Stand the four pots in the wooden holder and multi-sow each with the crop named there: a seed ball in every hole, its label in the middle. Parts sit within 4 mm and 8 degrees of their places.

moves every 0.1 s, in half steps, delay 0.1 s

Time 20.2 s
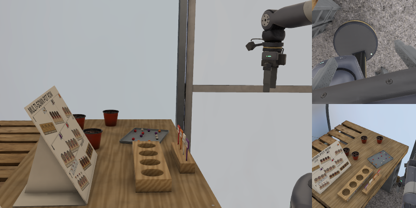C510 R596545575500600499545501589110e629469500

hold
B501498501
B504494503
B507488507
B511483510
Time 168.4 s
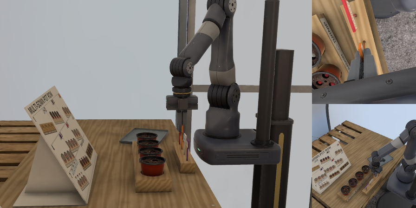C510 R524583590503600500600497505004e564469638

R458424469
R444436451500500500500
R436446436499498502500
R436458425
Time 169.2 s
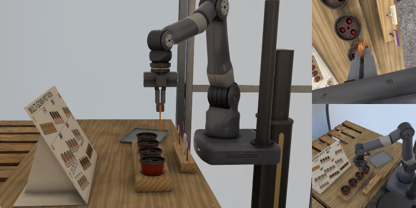C510 R501563559502600499600498507004e550474621

R471496397
R482506396496500502500
R492516397
R501530411496498502500
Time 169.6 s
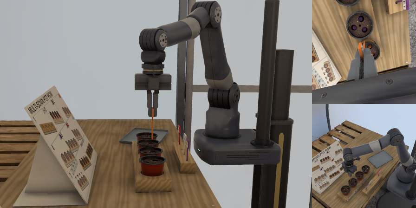C510 R497564536501600498600499507004e542483605

R505542427
R504540459
R503532484
R503516500
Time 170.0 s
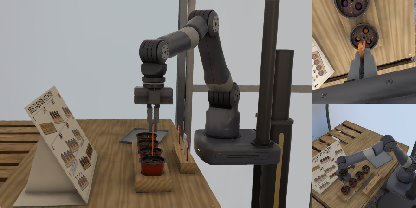C510 R498573525501600497600500508004e539490596

hold
R500498503
hold
R500502503502500501500
R502514501507502501500
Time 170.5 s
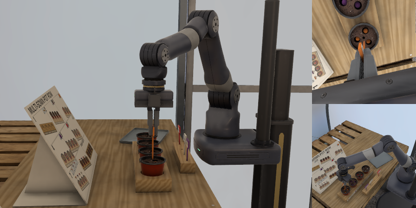C510 R498573525501600497600500508004e539490596

R502530501511502502500
R502536501509500502500
R503536503504500501500
R503532503
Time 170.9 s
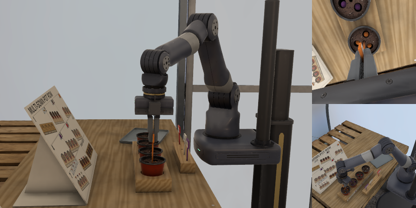C510 R498580525499600503600501507004e538493592

R502528501
R500514503
R500504503
hold
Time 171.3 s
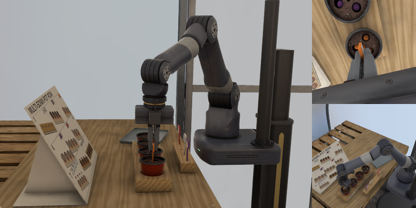C510 R498585525499600503600501507004e538494591

hold
R502500501500500500516
hold
hold
R500498503
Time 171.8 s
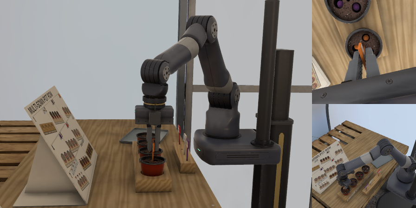C510 R498585525499600504600500507014e538495591

hold
hold
R502486501
R502466501
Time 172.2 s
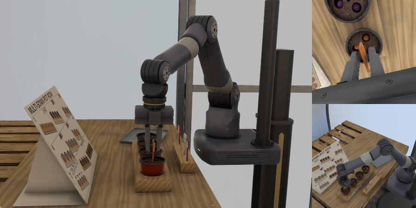C510 R498584525499600503600500507020e538494591

R506446508
R514436518
R529442534
R549454554498500499500
